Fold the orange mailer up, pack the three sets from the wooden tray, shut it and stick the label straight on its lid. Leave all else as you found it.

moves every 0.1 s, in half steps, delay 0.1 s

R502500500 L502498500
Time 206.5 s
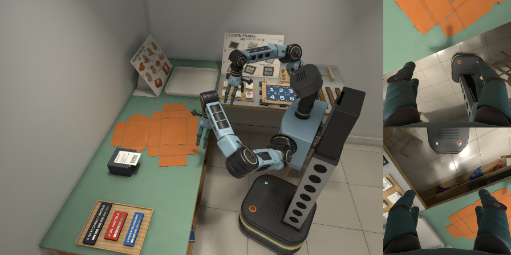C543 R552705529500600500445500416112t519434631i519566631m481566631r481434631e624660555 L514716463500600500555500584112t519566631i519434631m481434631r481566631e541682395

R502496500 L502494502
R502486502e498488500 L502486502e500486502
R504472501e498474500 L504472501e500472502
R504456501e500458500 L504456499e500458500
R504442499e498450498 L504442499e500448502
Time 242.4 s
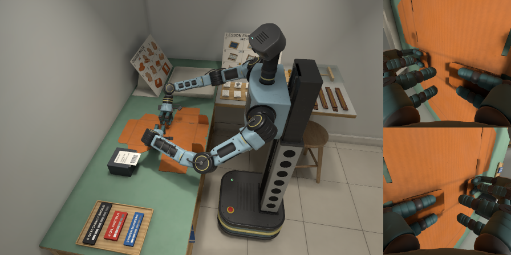C543 R454753522489571430488429430034t519475609i519525610m481524609r481475609e534709581 L450753499511571570489570430032t519524609i519476609m481476609r481524609e510714421

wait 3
R501488496502500500500 L503486504498500502500
R501466490508500499500 L503466510492500503500
R500440488516500498500 L504440512484500504500
R501418492524500497500e475448506 L505418507476500503500t500501501i500499500m500499501r500501501
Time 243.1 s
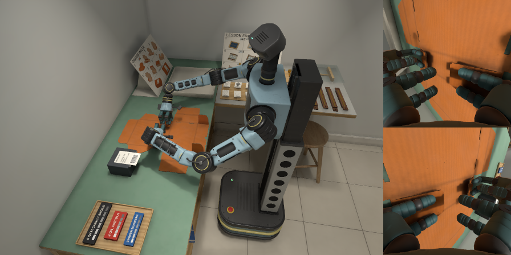C543 R454750521489572432488431429034t519475610i519525610m481524609r481475609e534709581 L450750500511573568488569428032t519524609i519476609m481476609r481524609e509713421

R503410510530500496500 L501410490472500504500
R507410535534500495500t500501500 L497412466468500504500
R510428543530500496500 L496428456470500504500
R509454533 L497454466
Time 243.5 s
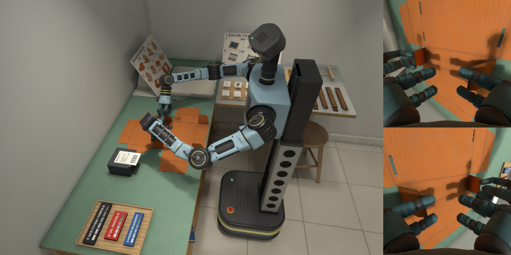C543 R454737524491582444487443419034t519475610i519525610m481524609r481475609e530700583 L450737498509582556487557419033t519525610i519475609m481475610r481524610e505706420

hold
hold
hold
hold
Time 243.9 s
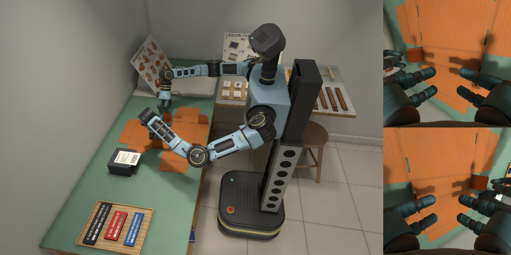C543 R455733527492586449486449415033t519475610i519525610m481524609r481475609e530696584 L449733494508586551487551415033t519525610i519475609m481475610r481524610e504702419

L504498499
hold
R511500494503514495500t500489508i500512509m500512510r500488510 L512496482503494494500t500511509i500488510m500488510r500512510
R525500489508540487500t500481518i500519520m500520521r500481521 L524492452507484481500t500519519i500480521m500480521r500520521
R540500480515566480500t500479519i500524519m500524520r500476520 L538488422512474470500t500525519i500475519m500475519r500525519
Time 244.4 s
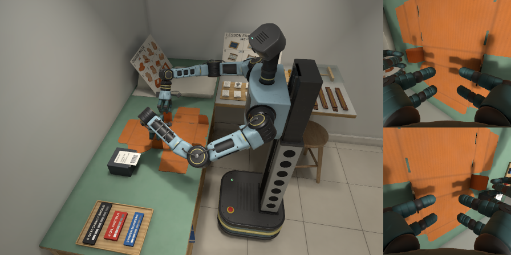C543 R455733527491586450485449415038t519473612i519527612m481527611r481473611e530696584 L450733494508586551487552415038t519528612i519473612m481473612r481527612e504703419

R549500477519580475500m500517512 L545484403517468461500
R553500475521586473500t500492504 L550484396518466457500i500490504m500490504r500512504
R553500475521588473500t500496501 L552484396518466455500m500496501r500505501
R553502475521588473500e488490487 L557488403518464453500t500501500
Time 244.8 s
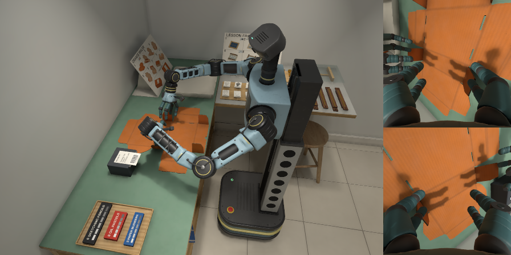C543 R461733524485591462448460424083t519451631i519550630m481550631r481450631e532696587 L456731481514579559510558419087t519552631i519449630m481449631r481551631e510706407

R551500475521588473500e481488478 L569492416520462453500
R551502475521590473500e476488471 L584500438519462451500e581514414
R549504475520590471500 L598508464519462451500
R545506478520590471500 L608516489519464451500
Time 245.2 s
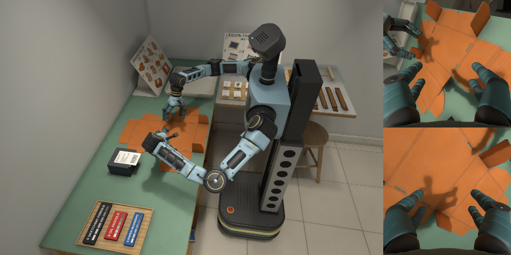C543 R469734520486597480413478455086t519449631i519551631m481551631r481449631e530695585 L466729467519568570541559431090t519553631i519447631m481447631r481553631e520709393

R542512480521588473500 L614520507520464453500
R538526483517578475500 L615522514520466455500
R536548483514560482500 L615522516518466455500
R531572488509538489500 L612524523518466457500
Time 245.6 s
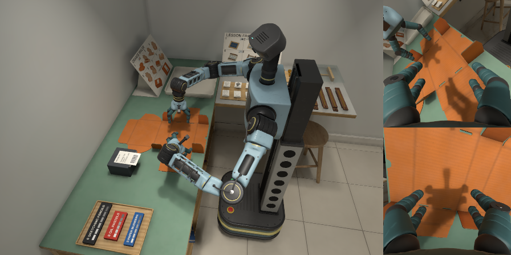C543 R476736517495600496400495499086t519449631i519551631m481551631r481449631e526695578 L482732466520556581568552448090t519553631i519447631m481447631r481553631e536710381

R519594493 L609528531518466457500
R510592499 L593534548515472464500
R504572501 L568540567511482476500
R502544502 L542536569
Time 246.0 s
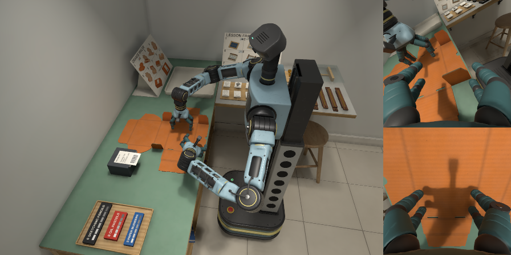C543 R480749515500600500401500516086t519449631i519551631m481551631r481449631e526700575 L499736471515544589586538466090t519553631i519447631m481447631r481553631e549707373

R502522502 L523522549503498495500
hold
L505502509
hold
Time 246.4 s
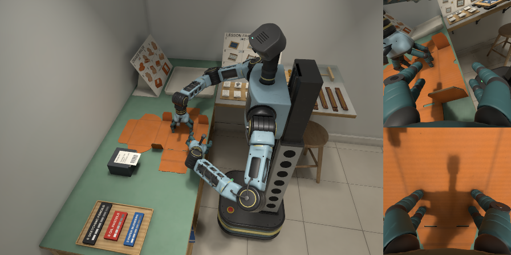C543 R480754515500600500401500516086t519449631i519551631m481551631r481449631e527703575 L504741479514541590589534470090t519553631i519447631m481447631r481553631e550712376

hold
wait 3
R502506502
R502510502r500499500
R502512502
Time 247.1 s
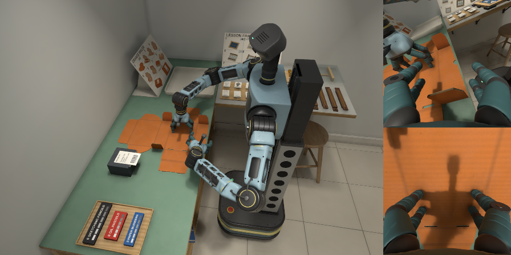C543 R480754515500600500401500516086t519449631i519551631m481551631r481449631e527703575 L504741480515541590589534470090t519553631i519447631m481447631r481553631e550713376

hold
hold
L494500503t500495500i500505500m500505500r500495500
R502514502 L486500504
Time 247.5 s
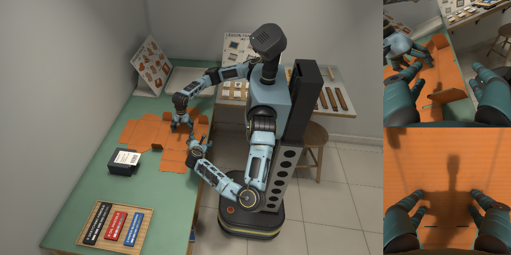C543 R480754515500600500401500516086t519449631i519551631m481551631r481449631e527703575 L504741480515541590589534470089t519553631i519447631m481447631r481553631e550713376

L482498502t500497501i500505501m500505501r500495501
L480492503502500500500t500489500i500517500m500517500r500483500
L478484503506500499500t500496500i500507500m500507500r500493500
L476478503510500499500t500502499i500497499m500497499r500503499
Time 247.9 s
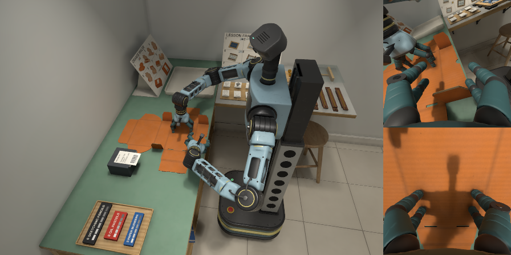C543 R480754515500600500401500516086t519449631i519551631m481551631r481449631e527703575 L502740480515540590589534470069t519544632i519459632m481459632r481543632e549714377

Rt500500501 L470472502514500498500r500507500
Ri500500501 L466470503516500498500r500505500
L462470503516500498500t500501500i500497500e484512516
L460470503518498498500r500497500
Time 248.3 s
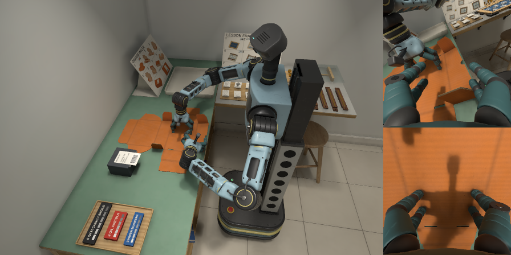C543 R480754515500600500401500516086t518449631i519551631m481551631r481449631e527703575 L498736480515533593590535473079t519548631i519453631m481453631r481554630e547716379

Rm500499500 L454472502518500498500r500494501
Ri500499500 L452476503518500500500r500491501
Rt500499500 L448482505514500500500r500489501
L447490507r500487502
